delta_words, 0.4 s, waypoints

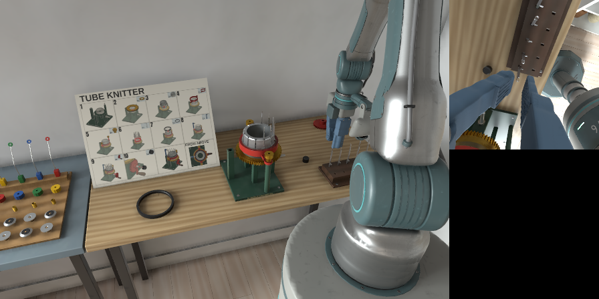R 328 595 820, -1 100 -2, 25 -2 -97, 17. Base. Camera 727, -2 60 80, 100 3 0

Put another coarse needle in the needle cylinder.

R left 3 down 49 away 5 tipaway 0 B500500500
